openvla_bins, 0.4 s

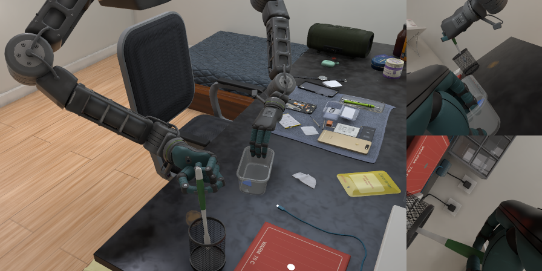R -4 119 804, -2 53 -85, 99 -8 -7, 3, tips 18 34 106, 18 58 108, 6 45 64, -11 43 57. L 162 48 1158, -14 97 21, 41 -13 90, 20, tips 15 -28 124, 20 -65 125, 4 -63 125, -13 -64 122. Base. Camera 1467, -2 -84 -54

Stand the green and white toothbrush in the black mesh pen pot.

128 148 144 116 129 128 0 128 128 128 128 128 128 128 128 128 128 128 128 128 128 129 128 128 128 101 128 125 128 129 130 128 128 125 128 128 126 128 128 128 128
